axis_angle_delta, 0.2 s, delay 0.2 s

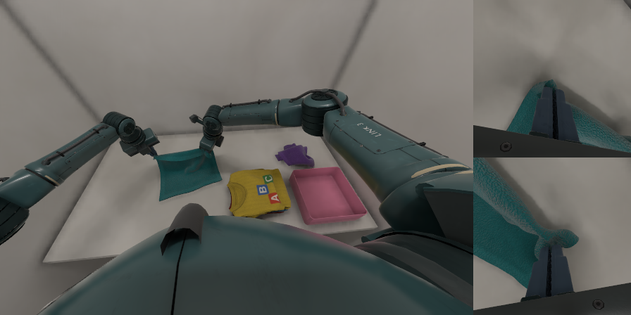R 582 -17 902, 27 17 -95, 82 -56 14, 2. L 612 214 911, 31 -4 -95, 31 -94 15, 2. Base. Head -14 50. Camera 104 -19 1401, 62 -16 -77, -24 -97 0

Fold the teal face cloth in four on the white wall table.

right position: 0.2 0.0 -0.3; rotation: 0.13 0.57 0.81 0.6; gripper: 0.0
left position: -0.5 0.0 -0.1; rotation: 0.11 0.45 0.88 1.1; gripper: 0.0
